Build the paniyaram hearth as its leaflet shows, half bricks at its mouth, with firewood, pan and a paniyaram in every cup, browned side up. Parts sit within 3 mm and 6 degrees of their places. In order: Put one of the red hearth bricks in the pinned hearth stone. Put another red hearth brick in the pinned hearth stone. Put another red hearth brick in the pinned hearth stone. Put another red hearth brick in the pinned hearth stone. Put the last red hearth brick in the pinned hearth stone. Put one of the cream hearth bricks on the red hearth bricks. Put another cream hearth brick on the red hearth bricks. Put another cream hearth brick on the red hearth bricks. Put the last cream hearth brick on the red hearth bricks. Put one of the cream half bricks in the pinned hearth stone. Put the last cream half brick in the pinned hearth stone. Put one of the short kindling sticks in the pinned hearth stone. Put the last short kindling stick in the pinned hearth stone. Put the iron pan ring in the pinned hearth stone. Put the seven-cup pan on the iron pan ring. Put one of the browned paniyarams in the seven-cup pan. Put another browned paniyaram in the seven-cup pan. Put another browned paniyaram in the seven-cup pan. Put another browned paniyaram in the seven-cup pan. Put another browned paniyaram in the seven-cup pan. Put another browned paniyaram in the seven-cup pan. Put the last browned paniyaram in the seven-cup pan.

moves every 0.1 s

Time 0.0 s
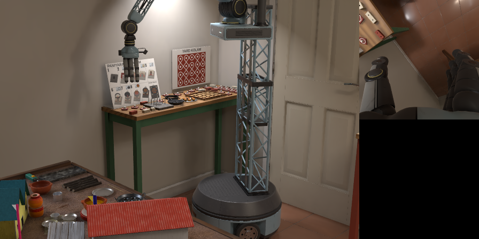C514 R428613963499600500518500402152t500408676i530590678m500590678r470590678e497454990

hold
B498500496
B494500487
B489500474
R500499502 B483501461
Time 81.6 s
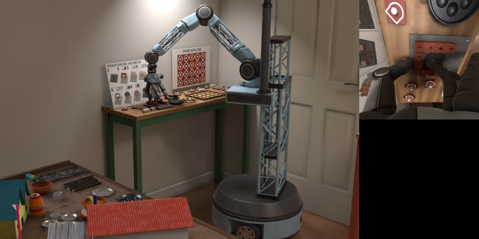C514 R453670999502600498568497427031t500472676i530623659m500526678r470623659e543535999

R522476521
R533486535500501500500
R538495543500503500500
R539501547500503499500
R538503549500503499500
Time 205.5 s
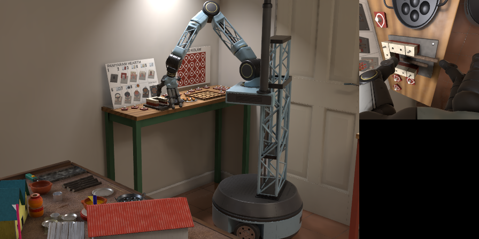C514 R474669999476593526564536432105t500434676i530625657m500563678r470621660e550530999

hold
hold
R498500503r500503497
R496501506
R494501508r500503497
R493500508r500503497
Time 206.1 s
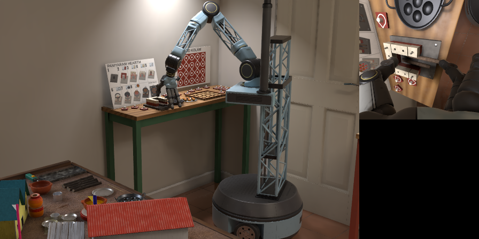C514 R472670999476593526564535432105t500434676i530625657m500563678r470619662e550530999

R493500508r500506495
R494500507
R495500505
R497500504
R498500502
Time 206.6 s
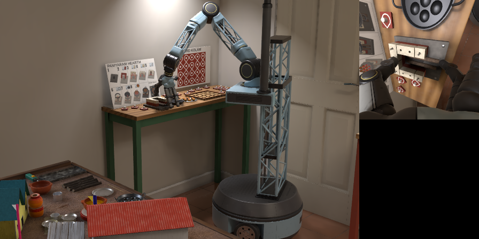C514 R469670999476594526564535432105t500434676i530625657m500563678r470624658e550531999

hold
hold
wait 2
R501500499
R502497499
R501486499
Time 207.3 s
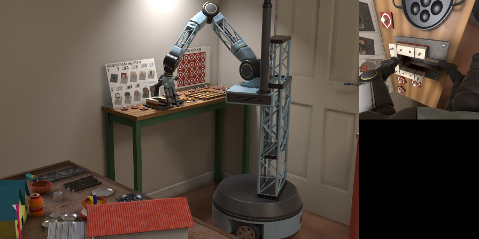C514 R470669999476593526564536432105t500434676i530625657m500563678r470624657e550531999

R501473502500501500500t500499500m500502500e517487500
R503468513498508499500
R505471527496517497500
R508485544494525496500
R511499557493531496500e518505523
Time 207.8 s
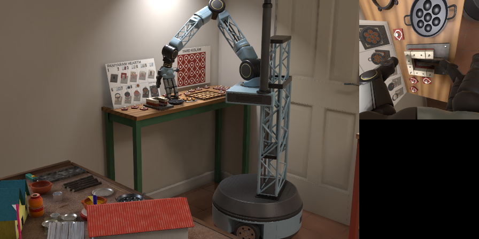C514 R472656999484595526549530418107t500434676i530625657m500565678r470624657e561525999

R513508564491534496500e517511529
R513511564490535497500e518512530
R513510563491535499500e519511528
R514510563491535500500e521511528
R514510563491535501500e524511527
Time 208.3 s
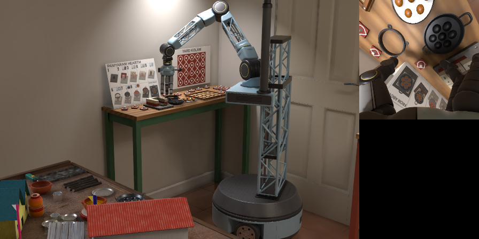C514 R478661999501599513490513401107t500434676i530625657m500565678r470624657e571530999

R514511562491534502500e525511526
R513512554492531503500e522511523
R511514544494526503500e518510519
R506518526497515502500
R502519510
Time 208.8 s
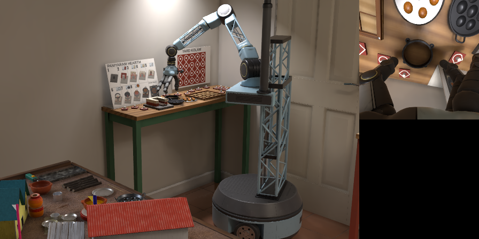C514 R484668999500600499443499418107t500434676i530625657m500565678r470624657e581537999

R500513501
hold
hold
hold
hold
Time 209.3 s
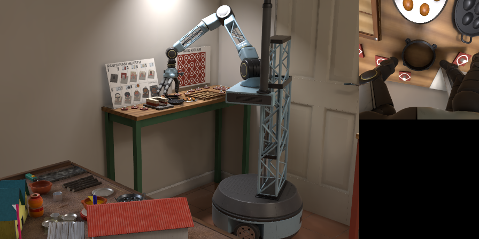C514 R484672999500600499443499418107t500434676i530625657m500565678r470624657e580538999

R501508500500499500500
R502516500500498500500
R501519500
R500516500t500502500m500498500
R500510499t500506500m500495500
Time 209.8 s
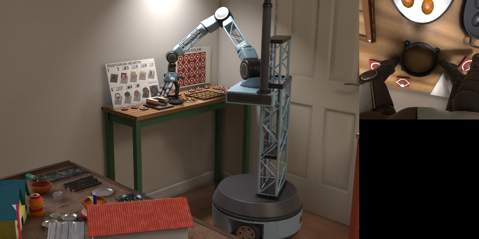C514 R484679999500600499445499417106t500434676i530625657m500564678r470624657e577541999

Rt500505500
Rm500494500
Rm500494500
hold
Rt500503500m500494500
Rt500499500m500497500
Rt500503500i500496504m500493500r500498502
Ri500493506r500494505
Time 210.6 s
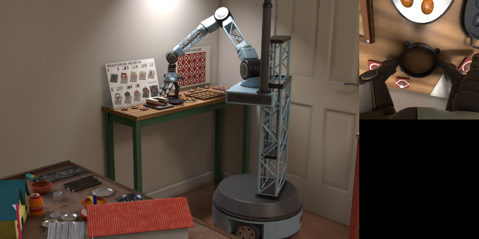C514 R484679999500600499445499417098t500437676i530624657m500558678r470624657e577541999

Rt500505500i500493506m500492500r500493506
Ri500493506r500493506
Ri500492506r500493505
Rm500492500r500495503
Ri500497502
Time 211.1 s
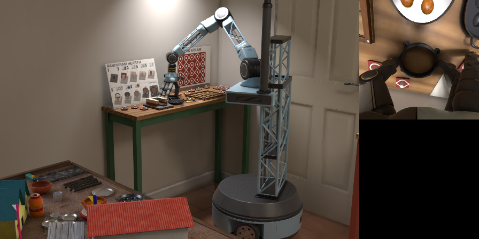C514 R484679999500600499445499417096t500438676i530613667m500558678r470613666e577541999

Ri500497502r500495503
Ri500497502r500493505
hold
R500498501
R500487501
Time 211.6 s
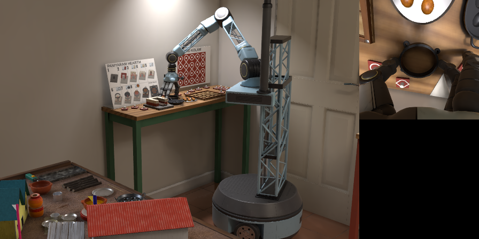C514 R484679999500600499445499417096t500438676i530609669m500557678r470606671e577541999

R500473500e512489495
R500460498e516483491
R498456494e514480487
R492461479e503481483
R485472462500501500500e491485481
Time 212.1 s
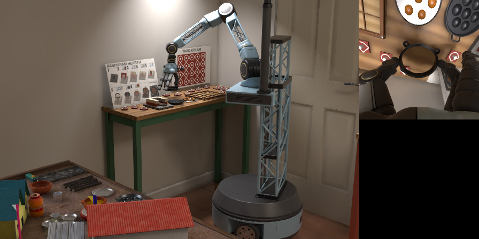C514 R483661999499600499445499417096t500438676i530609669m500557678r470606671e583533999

R479487449e479491481
R477496444500501499500e472496481
R477502442e469499481
R477502442500501500500e468500481
R477502442500502501500e468501481
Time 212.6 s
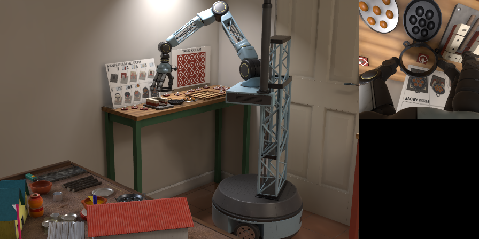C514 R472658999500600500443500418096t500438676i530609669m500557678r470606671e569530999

R476502442
R477503443499501500500
R479503446
R484505460
R490507474500501501500e484507492
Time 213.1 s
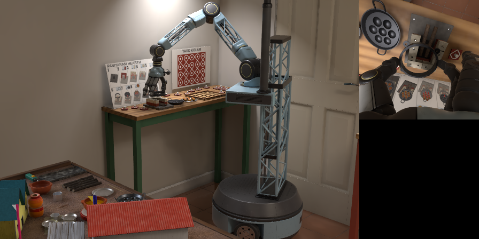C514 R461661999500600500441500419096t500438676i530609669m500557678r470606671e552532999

R496505488e493505498
Re498502500
hold
hold
R500500500
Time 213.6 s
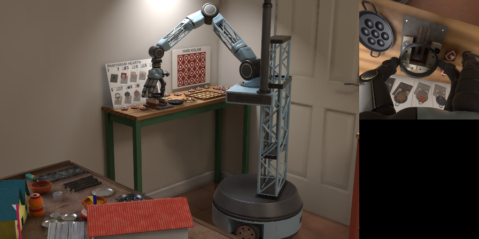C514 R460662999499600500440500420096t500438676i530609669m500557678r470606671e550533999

hold
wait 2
R500500499
R501501498500500501500
R501502498
R501501499
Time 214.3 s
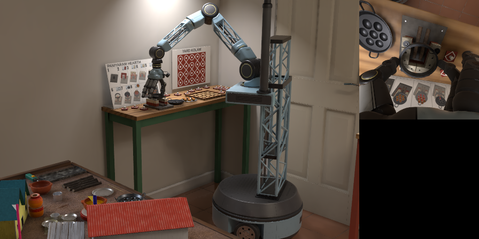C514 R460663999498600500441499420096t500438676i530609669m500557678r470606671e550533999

R500502500
R500503500
hold
hold
R500501500
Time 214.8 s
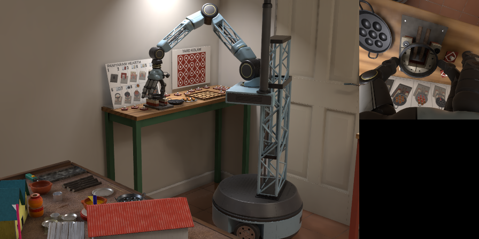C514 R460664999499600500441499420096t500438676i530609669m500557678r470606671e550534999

hold
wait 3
R500502500
R501505500500500501500
hold
hold
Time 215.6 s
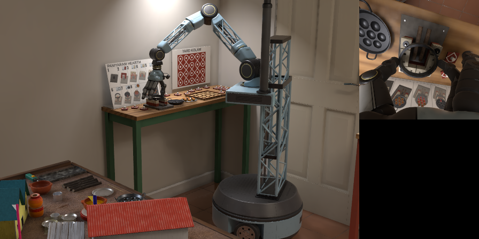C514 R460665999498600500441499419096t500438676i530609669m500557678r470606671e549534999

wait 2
R500500500t500502500m500497500
Rt500499500m500499500
Rm500501500
Rt500499500
Rt500499500m500501500
Rt500499500m500502500
Rt500495500i500501499m500506500r500501499
Rt500495500i500508494m500507500r500510493
Rt500496500i500512491m500505500r500514490
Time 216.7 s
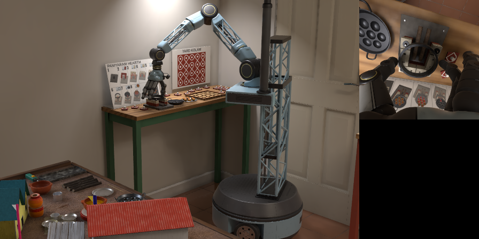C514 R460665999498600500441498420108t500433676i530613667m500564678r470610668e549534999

Rt500499500i500512491r500515489
Rt500501500i500509493r500510492
Rr500506495
hold
Ri500501499r500502498
hold
R500499500r500501499
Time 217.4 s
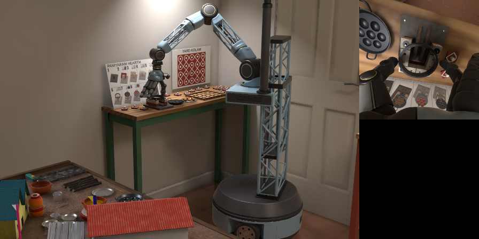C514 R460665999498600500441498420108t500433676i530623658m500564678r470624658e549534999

R501493501500499500500t500497500i500502498m500503500
R504483502500498501500t500494500m500507500
R514480508501493502500t500492500m500508500
R528487516502484504500t500494500
R539496523502478506500
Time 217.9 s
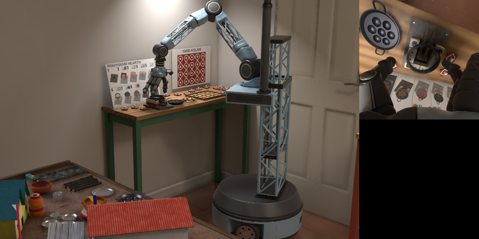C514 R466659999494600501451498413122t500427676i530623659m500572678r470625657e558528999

R544499527502476507500e550474502
R546500528501475507500e552468489
R544506526501476507500e547475492
R541514525500478507500e539490508
R531522520499483505500e523500513
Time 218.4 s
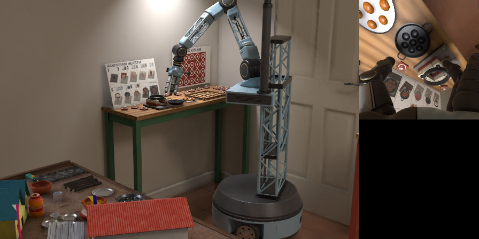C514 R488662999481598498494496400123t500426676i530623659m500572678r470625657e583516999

R516527510499491502500e499506509
R504525502e486507504
R500514500e489504500
Re497501499
hold
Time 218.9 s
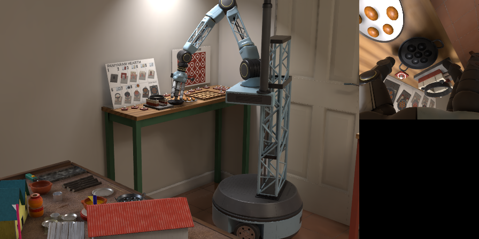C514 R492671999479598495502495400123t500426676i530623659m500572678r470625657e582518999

hold
hold
hold
R499508500
R499516501500501500500
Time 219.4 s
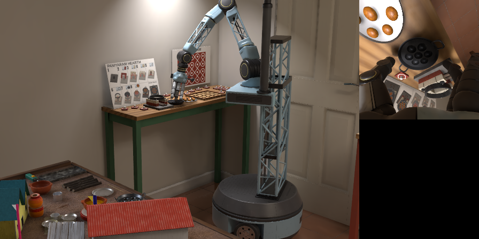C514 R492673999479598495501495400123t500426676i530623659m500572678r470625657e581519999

R499519501
R500515500t500504500i500502498m500497500
R501509500t500507500m500494500
hold
Rt500504500i500502498m500494500
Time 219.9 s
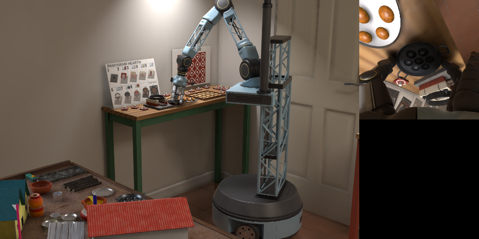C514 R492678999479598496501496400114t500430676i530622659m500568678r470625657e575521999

Rm500494500
Rt500499501i500502498m500495501r500499501
Rt500503501i500499500m500490501r500494505
Rt500506501i500495504m500487501r500493506
Rt500507501i500492506r500492506
Rt500510501i500493505m500487501r500492506
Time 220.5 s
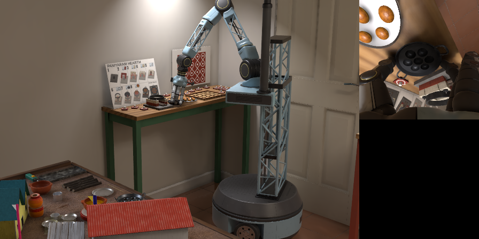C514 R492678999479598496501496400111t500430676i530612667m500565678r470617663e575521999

Ri500496503r500492506
Ri500499501m500487501r500492505
Rr500492505
Ri500501499r500492505
R500499500r500492505
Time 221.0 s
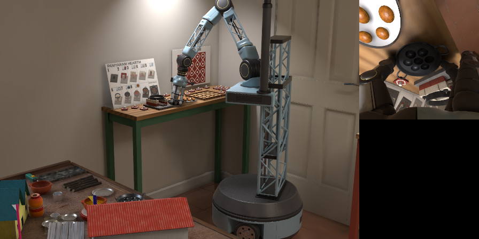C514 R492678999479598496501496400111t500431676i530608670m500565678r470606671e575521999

R500488500r500492505
R500475500i500497502m500486500r500492504
R500463500i500495503
R496458498
R484461491i500498501r500497501e514493497
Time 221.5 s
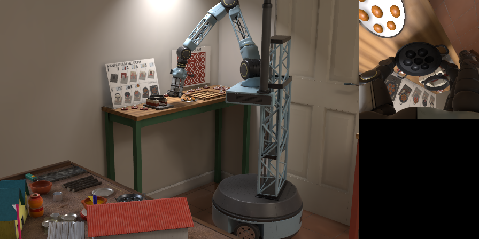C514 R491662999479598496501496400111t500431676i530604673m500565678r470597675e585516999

R472470482i500498501e496501500
R460484476e476510504
R455495473e463515502
R453501471i500498501e457516498
R455503471e457516494
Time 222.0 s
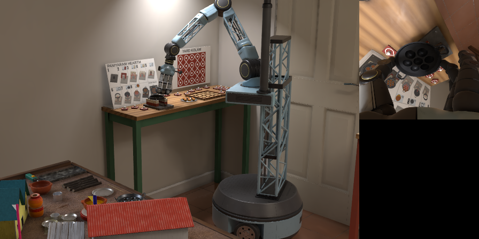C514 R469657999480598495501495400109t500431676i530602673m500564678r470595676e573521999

R464505477e465514494
R476507485i500498501
R489505493
R496501497500499501500
R500499500
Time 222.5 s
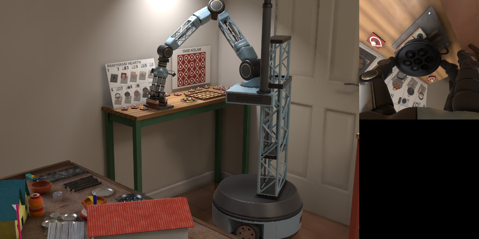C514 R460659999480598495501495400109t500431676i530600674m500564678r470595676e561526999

hold
hold
R500503500499500500500
R499506500498500500500
R499508500
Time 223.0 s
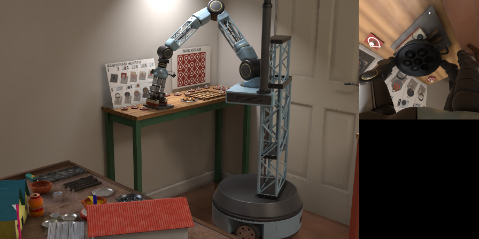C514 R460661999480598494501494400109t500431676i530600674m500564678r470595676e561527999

R500507500
hold
R500501500
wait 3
Rt500504500i500499500m500493500
Rt500499500i500499500m500500501
Ri500501500m500501500
Ri500501500
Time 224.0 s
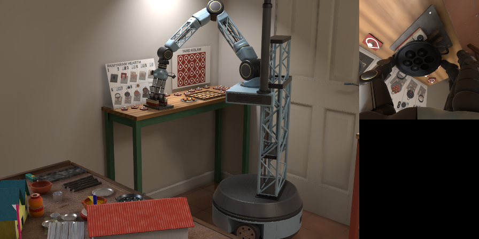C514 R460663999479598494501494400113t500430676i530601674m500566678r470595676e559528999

Rt500499501m500501500
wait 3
Ri500501499r500502499
Rt500496500i500512492m500503500r500515492
R500492500t500495499i500518488m500506500r500520489
R500478500t500495499i500519487r500518490
R504470502500501500500t500495499i500516488m500495500r500519486
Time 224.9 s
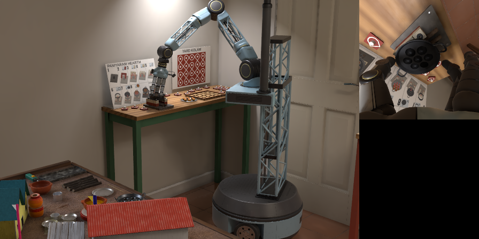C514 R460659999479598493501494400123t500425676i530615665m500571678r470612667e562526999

R511471505500505499500t500500499m500489500
R518480508501509498500t500505500m500488500
R522490509501512498500t500510500m500490500
R525500510500513498500t500512500m500490500r500501499
R525504512500512498500t500510500m500489500e515489492
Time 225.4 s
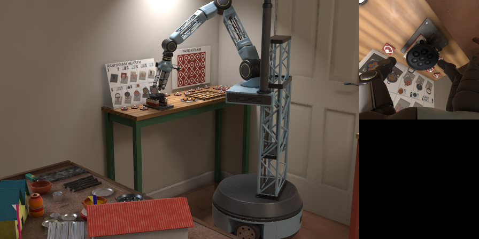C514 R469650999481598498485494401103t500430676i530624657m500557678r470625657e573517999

R525506511500511497500t500509500m500488500e513491493
R525507510501511497500t500508500m500488500e511491491
R525507510501512498500t500509500m500488500
R525507510500512498500t500510500m500488500
R525507510500512497500t500510500m500488500
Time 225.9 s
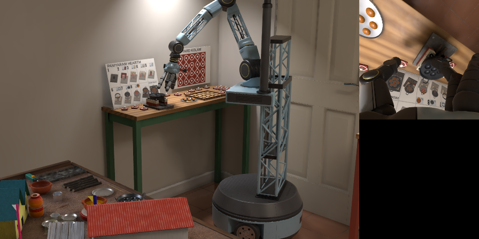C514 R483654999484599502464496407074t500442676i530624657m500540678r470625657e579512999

R525507511500512497500t500510500m500488500
R525507511500512498500t500510500m500488500
R525507511500510498500t500511500m500495500
R524507511500510498500t500512500m500495500
R524508511500510498500t500512500m500496500
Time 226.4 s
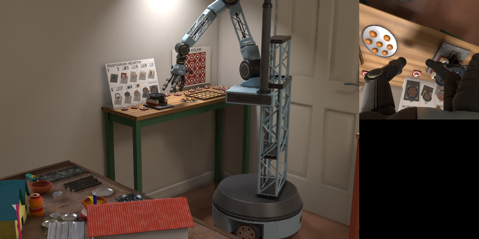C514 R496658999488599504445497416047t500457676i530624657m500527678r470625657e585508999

R524508512500510498500t500512500
R524509513499511498500t500512500
R522509513499512498500t500502499m500498499
R520510514499513497500t500503499i500499501m500494498r500497502
R517509513499515497500t500502500i500500499m500501500r500501500
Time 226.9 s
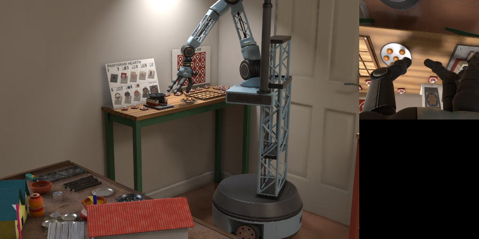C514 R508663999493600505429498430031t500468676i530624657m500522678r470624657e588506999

R513508511499517497500t500505500m500501500r500501500
R509507510499519497500i500501499m500503501
R506507509499519497500t500505500
R506508511498519497500t500502499i500503497m500496499r500498501e494505509
R507509513498519497500t500501500i500503497m500501500r500501499e495506512
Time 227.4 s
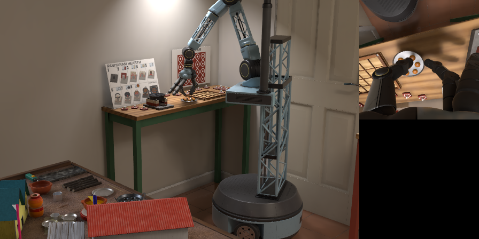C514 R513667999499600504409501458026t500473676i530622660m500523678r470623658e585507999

R507510514498518498500t500501500i500504497m500501500
R506510513498516498500r500503497
R505507509499512499500i500504496r500504496
R502504505500506499500i500501499r500503497
Rr500505496
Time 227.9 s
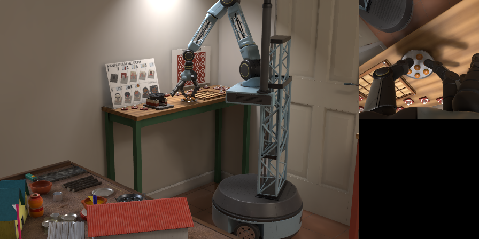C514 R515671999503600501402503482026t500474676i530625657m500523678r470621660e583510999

R500500500500500500500
Rr500503497
hold
hold
hold
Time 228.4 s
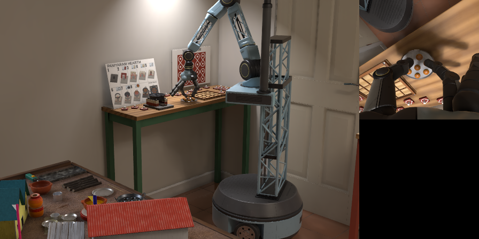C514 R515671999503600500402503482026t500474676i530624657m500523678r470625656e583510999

hold
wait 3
R500507499
R500515498
R500519499
R500516499t500501500m500499500
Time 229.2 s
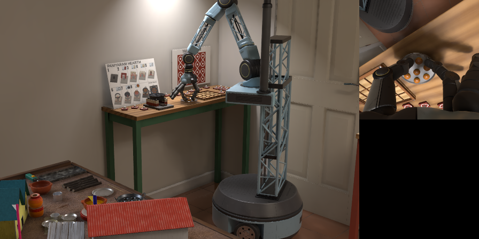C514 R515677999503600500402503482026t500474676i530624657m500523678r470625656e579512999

R501509500t500504500m500496500
R500503500
Rt500504500m500497501
Rt500504500m500497501
Rt500504500m500497501
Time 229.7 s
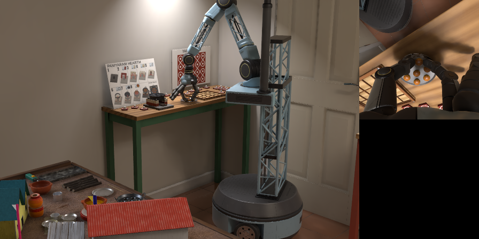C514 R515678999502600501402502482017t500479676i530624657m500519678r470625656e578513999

Rt500501500i500499501m500499500r500499501
R501502500t500501499i500495504m500498499r500494505
Rt500503499i500493505m500496499r500493506
Ri500493505r500493506
Ri500494505r500493505
hold
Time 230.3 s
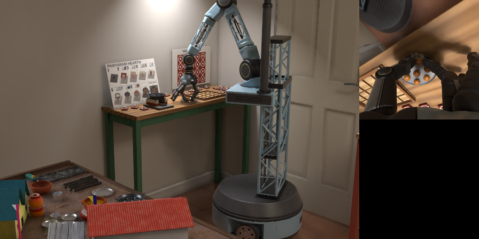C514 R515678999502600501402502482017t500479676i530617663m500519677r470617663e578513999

R501500500
R501489500
R499475499i500498501r500499501
R493462493500499500500
R486458485
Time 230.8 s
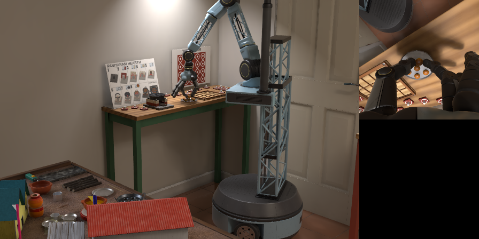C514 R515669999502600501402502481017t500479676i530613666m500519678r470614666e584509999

R473463475500498500500e506491483
R461471469500497500500
R452480468
R447486469
R445490471499499500500
